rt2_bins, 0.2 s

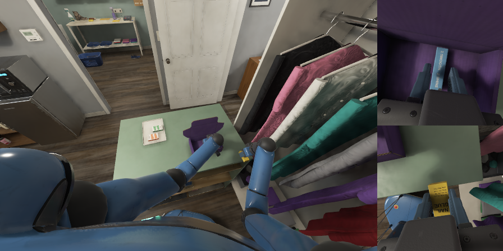R 536 -258 1007, 25 12 -96, 43 -90 0, 30. L 617 -19 946, 44 21 -87, 43 -91 0, 33. Base. Camera 106 15 1738, 62 13 -77, 20 -98 0

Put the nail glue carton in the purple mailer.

0 128 128 128 128 128 128 196 116 127 152 127 130 124 69 128 128 128
